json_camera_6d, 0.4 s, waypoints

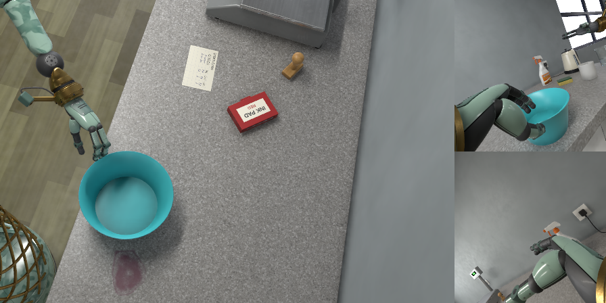R -242 280 865, 34 -85 39, 93 35 -6, 81, tips 13 -10 103, 18 89 104, 3 90 105. L -296 2 1170, -3 88 47, -87 -25 43, 31, tips 13 -18 104, 18 -61 105, 4 -62 105. Camera 1212, 17 -40 -90
{"right": {"position": [-0.242, 0.280, 0.865], "rotation": [0.087, -0.387, -0.918, 0.935, 0.350, -0.059], "gripper": 0.081, "thumb": [0.013, -0.010, 0.103], "index": [0.018, 0.089, 0.104], "middle": [0.003, 0.090, 0.105]}, "left": {"position": [-0.296, 0.002, 1.170], "rotation": [-0.496, 0.400, -0.771, -0.868, -0.254, 0.426], "gripper": 0.031, "thumb": [0.013, -0.018, 0.104], "index": [0.018, -0.061, 0.105], "middle": [0.004, -0.062, 0.105]}}

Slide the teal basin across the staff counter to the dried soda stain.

{"right": {"position": [-0.242, 0.280, 0.865], "rotation": [0.086, -0.388, -0.918, 0.935, 0.350, -0.060], "gripper": 0.081, "thumb": [0.013, -0.010, 0.103], "index": [0.018, 0.089, 0.104], "middle": [0.003, 0.090, 0.105]}, "left": {"position": [-0.296, 0.036, 1.187], "rotation": [-0.497, 0.397, -0.772, -0.867, -0.249, 0.431], "gripper": 0.016, "thumb": [0.013, -0.025, 0.104], "index": [0.018, -0.052, 0.105], "middle": [0.004, -0.053, 0.105]}}
